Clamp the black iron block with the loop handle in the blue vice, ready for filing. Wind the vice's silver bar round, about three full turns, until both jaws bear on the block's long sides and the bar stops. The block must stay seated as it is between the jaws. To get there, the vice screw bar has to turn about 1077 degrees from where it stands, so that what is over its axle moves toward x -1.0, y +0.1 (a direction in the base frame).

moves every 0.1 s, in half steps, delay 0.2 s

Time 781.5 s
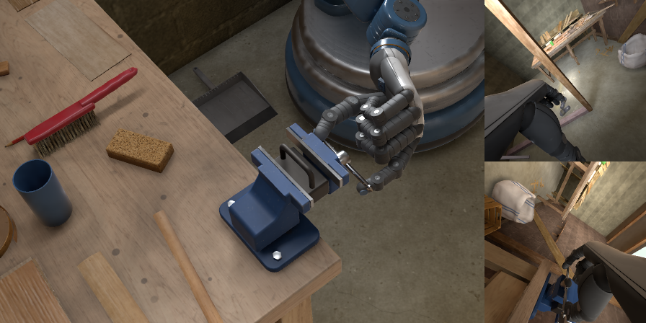C554 R510724405423505437563493423045t492525671i532621679m509562605r486557593l470555585e489680558 L624681503500600500436500577136t521516675i530352677m506351678r482350673l460353646e615683617

R486490501476498501500t527474502
R486490501476498501500t526474502
R486490501476498501500t527474502
R486490501476498501500t526474502
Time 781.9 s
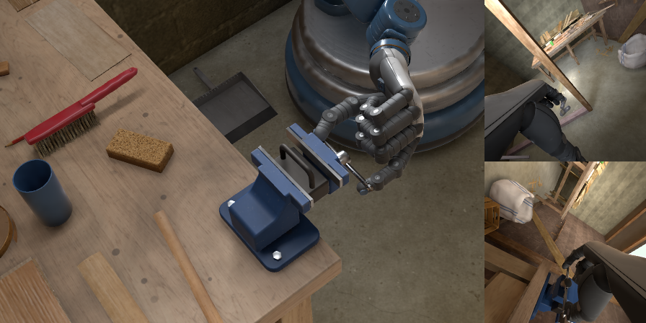C554 R510724405423506437563491423045t492525671i532621679m509562605r486557593l470555585e489680557 L624681503500600500436500577136t521516675i530352677m506351678r482350673l460353646e615683617

R486490501476498501500t527474502
R486490501476498501500t526474502
R486490501476498501500t527474502
R486490501474498501500t526474502
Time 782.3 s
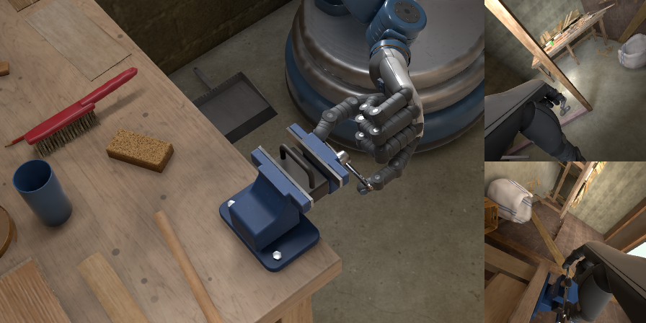C554 R510724405423505437563490423045t492526671i532621679m509562605r486557593l470555585e489680557 L624681503500600500436500577136t521516675i530352677m506351678r482350673l460353646e615683617

Rt527474502i467529489
R486490501476498499500t526474502
R488490501476498499500
hold
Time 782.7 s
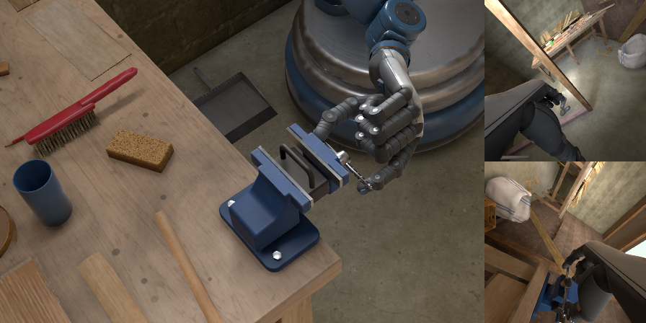C554 R510724405423505436563488423045t492526671i532622679m509562605r486557593l470555585e488680557 L624681503500600500436500577136t521516675i530352677m506351678r482350673l460353646e615683617

R486490501476498499500t527474502
Rt526474502
R486490501474498499500
hold
